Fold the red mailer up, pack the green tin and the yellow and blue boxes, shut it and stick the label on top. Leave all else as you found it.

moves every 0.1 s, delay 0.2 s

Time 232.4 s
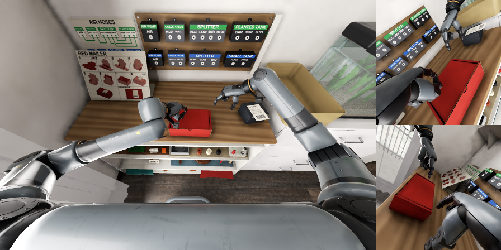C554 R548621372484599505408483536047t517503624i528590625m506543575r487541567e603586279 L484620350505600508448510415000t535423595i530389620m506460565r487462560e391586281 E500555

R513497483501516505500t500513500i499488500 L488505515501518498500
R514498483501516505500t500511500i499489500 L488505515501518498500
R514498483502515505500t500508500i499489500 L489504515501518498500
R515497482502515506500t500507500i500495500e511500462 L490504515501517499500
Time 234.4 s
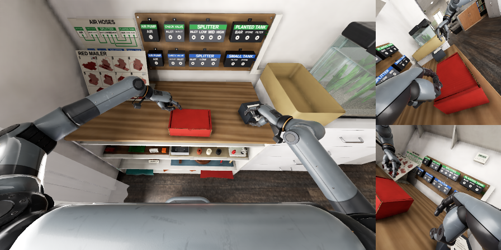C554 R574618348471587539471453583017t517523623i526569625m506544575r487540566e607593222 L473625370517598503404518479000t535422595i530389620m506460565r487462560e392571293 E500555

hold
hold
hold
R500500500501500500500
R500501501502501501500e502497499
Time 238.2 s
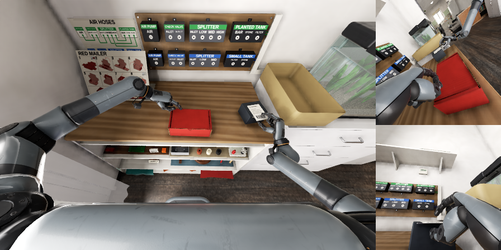C554 R602635360457531585535419548017t517523623i526569625m506544575r487540566e612589238 L473625370517598503404518479000t535422595i530389620m506460565r487462560e392570293 E500555

hold
hold
R501500500
hold
hold
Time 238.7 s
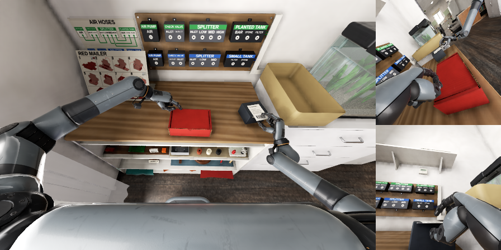C554 R602635359457531585535420548017t517523623i526569625m506544575r487540566e612589238 L473625370517598503404518479000t535422595i530389620m506460565r487462560e392570293 E500555

hold
Rt500504500i500496500
hold
Rt500504500i500496500
Rt500504500i500496500
Ri500496500
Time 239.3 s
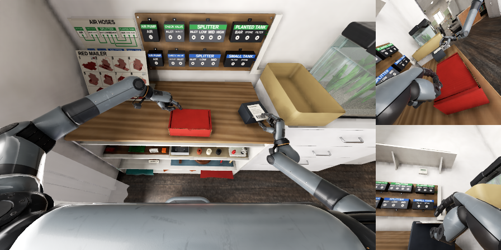C554 R602634359457531585535419548012t517526623i525566625m506544575r487540566e612589238 L473625370517598503404518479000t535422595i530389620m506460565r487462560e392570293 E500555

Rt500503500i500496500
Rt500503500i500496500
Rt500503500i500496500
Rt500503500i500496500
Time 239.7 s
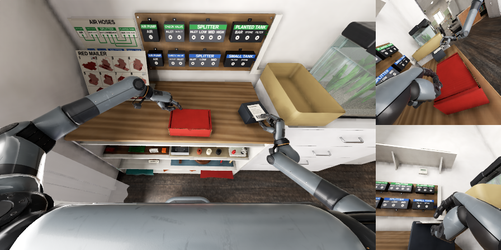C554 R602634359457531585535419548005t517530623i525561625m506544575r487540566e612589238 L473625370517598503404518479000t535422595i530389620m506460565r487462560e392570293 E500555

Rt500503500i500495500
Rt500503500i500495500
Rt500504500i500495500
Ri500495500
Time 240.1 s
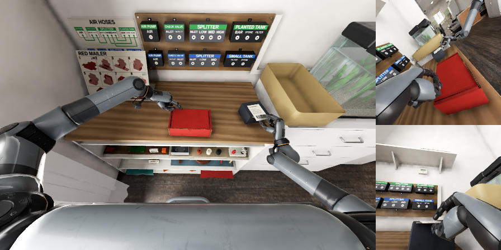C554 R602634359457531585535419548000t517534623i524556625m506544575r487540566e612589238 L473625370517598503404518479000t535422595i530389620m506460565r487462560e392570293 E500555

Rt500504500
Rt500504500
Rt499500500i500497499
Rt500503499i499493498m500500499r500500499
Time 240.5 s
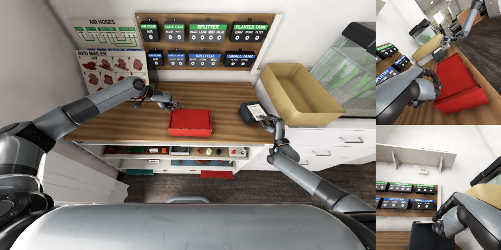C554 R602634359457531585535419548000t517537624i524552625m506544575r487540566e612589238 L473625370517598503404518479000t535422595i530389620m506460565r487462560e392570294 E500555

Rt501507497i499490496m500500497r500500497
Rt502510496i499489495
Ri499491496m500500497r500500497
R500497499t502511496i499493497m500500497r500500497
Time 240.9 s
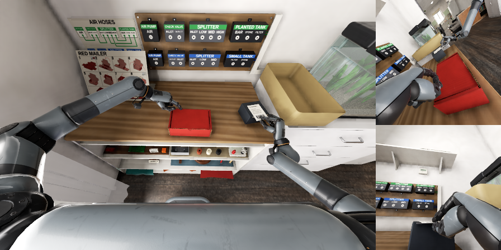C554 R602634360457531585535419547000t516537623i524549624m506544573r487540565e612589238 L473625370517598503404518479000t535422595i530389620m506460565r487462560e392570293 E500555

R500492499m500500497r500500497
R500488499t503511497m500500497r500500497
R500487499m500500497r500500497
R500483498 L500499499
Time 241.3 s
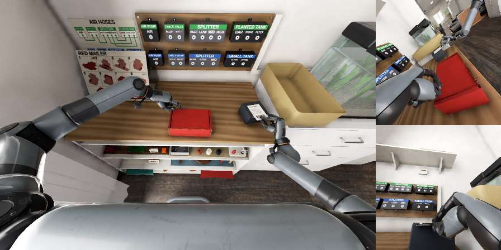C554 R602631360457531585535420548000t516537623i523547623m506544569r487540561e613587236 L473625370517598503404518479000t535422595i530389620m506460565r487462560e392570293 E500555

R500479498t503507498i500498499m500500497r500501498e508486493
R501476498t503504499i500501500m500500497
R501475498m500500499r500501500
R500482499t503505499m500500501r500501501
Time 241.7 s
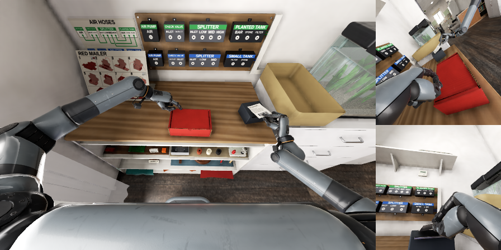C554 R602624359457531585535420548000t516537623i523546623m506544566r487541558e616582233 L473625370517598503404518479000t535422595i530389620m506460565r487462560e392570294 E500555

R499492499501500500500m500500502
Rr500500501
hold
hold
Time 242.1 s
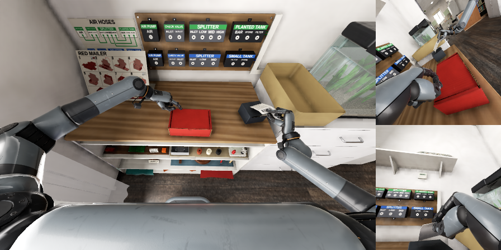C554 R602618358457531585535419547000t516537623i523547624m506544566r487542559e617580231 L473625370517598503404518479000t535422595i530389620m506460565r487462560e392570294 E500555

R500500500
R493500499500501500500
R473500497500503500500
R455499495500504500500
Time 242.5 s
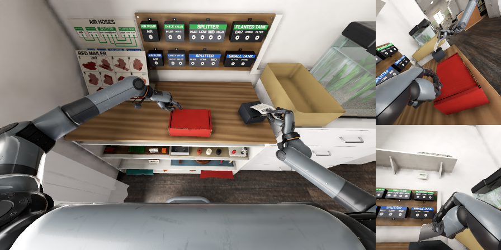C554 R602618359458531585535419547000t516537623i523547624m506544567r487542559e617580231 L473625370517598503404518479000t535422595i530389620m506460565r487462560e392570293 E500555

R448498494500504500500e481524485
R447497495500504500500t503506498m500500501r500500501e478526487
R448499495500504500500t503507498i500499500e475528488
R449499495500505500500t503505499e472528490
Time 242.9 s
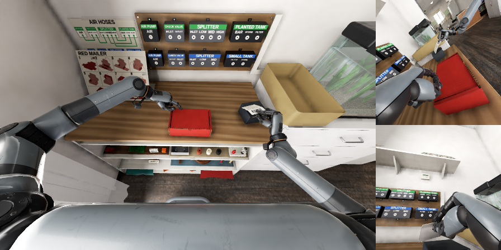C554 R583618357463531587538419545000t516537623i523547624m506544567r487542559e608592224 L473625370517598503404518479000t535422595i530389620m506460565r487462560e392570294 E500555

R448499494500505500500e471526493
R448498494500504499500
R448498495500504499500i500498499
R448498495500504500500
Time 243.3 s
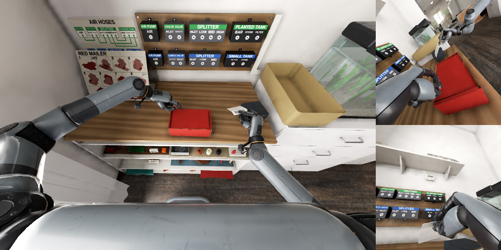C554 R560617355469531590542419542000t516538623i524549624m506544568r487542560e595603221 L473625370517598503404518479000t535422595i530389620m506460565r487462560e392570293 E500555

R448499495500504500500
R448499495500504500500
R448499495500504500500e469515508
R448500495500504500500
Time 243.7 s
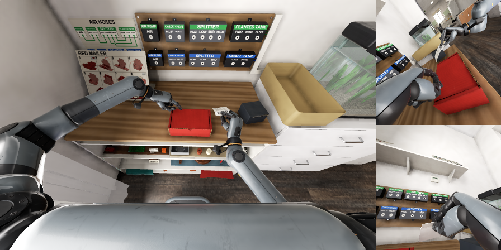C554 R537616353476531592544419539000t516537623i524548624m506544568r487542560e580612222 L473625370517598503404518479000t535422595i530389620m506460565r487462560e392570293 E500555

R451504495500503500500t503505498
R456507497500502500500t503506498m500500499
R467513498r500500499
R480516498
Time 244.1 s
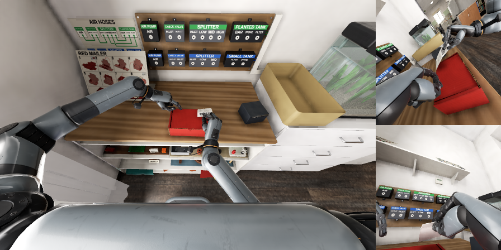C554 R515617352481531593546419536000t516537623i524548624m506544568r487542560e566618227 L473625370517598503404518479000t535422595i530389620m506460565r487462560e392570293 E500555

R491518497t503507498i500498499m500500499
R496518497r500500499
R498518496
R499515496m500500499
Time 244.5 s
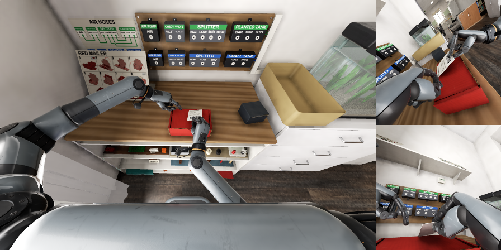C554 R507625351482531593546419536000t516537623i524547624m506544566r487542559e563619230 L473625370517598503404518479000t535422595i530389620m506460565r487462560e392570293 E500555

R500508498t503508497
Rr500501499
Ri500497499m500501499
hold
